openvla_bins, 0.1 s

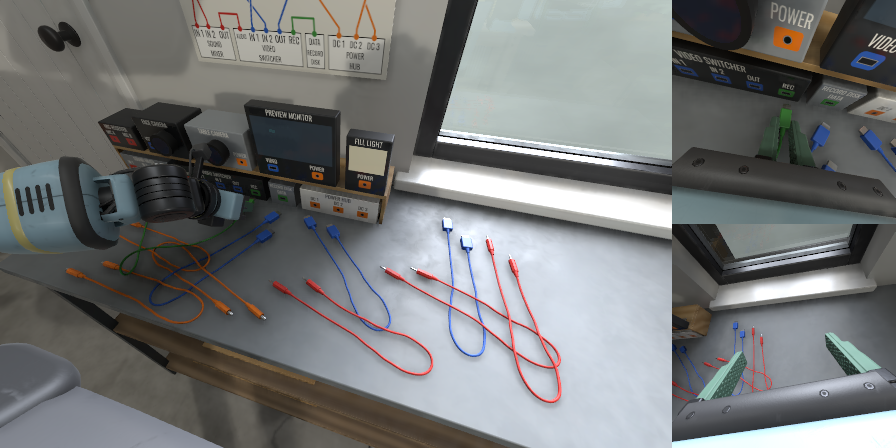R 432 7 228, 10 0 100, 99 11 -10, 110. L -205 -40 598, 22 1 98, 95 21 -21, 15. Base. Head 17 46. Camera 432, 0 -70 -72

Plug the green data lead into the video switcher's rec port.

128 128 128 128 128 128 255 128 126 129 128 128 128 0 128 128 128 128 128
